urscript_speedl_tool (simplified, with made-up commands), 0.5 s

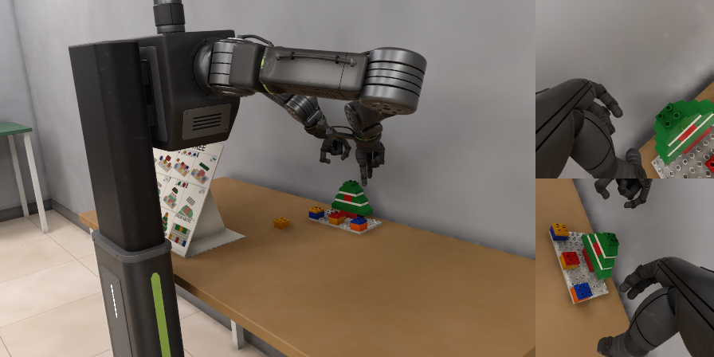R 215 335 1217, 1 100 0, 26 0 96, 56, tips 13 5 104, 20 73 105, 5 73 105, -9 34 55, -19 34 49. L 167 340 1426, 0 100 1, -84 1 -55, 25, tips 13 -13 91, 14 -66 92, 5 -36 61, -8 -33 54, -18 -33 48. Base. Camera 506, -2 25 97, 100 8 0

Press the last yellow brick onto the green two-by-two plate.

right: speedl(in_tool([0.243, 0.133, 0.022, 0.00, -0.01, -1.02]), a=5)
right: rq_move(80)
right: set_thumb([0.000, 0.000, 0.000])
right: set_index([0.000, 0.000, 0.000])
right: set_middle([0.000, 0.000, 0.000])
right: set_ring([0.000, 0.000, 0.000])
right: set_little([0.000, 0.000, 0.000])
left: speedl(in_tool([-0.214, 0.132, -0.013, -0.01, 0.01, 0.13]), a=5)
left: rq_move(167)
left: set_thumb([0.000, 0.000, 0.000])
left: set_index([-0.001, 0.002, 0.000])
left: set_middle([0.000, 0.000, 0.000])
left: set_ring([0.000, -0.002, 0.003])
left: set_little([0.000, 0.000, 0.002])
set_base([0.000, 0.000, 0.000])
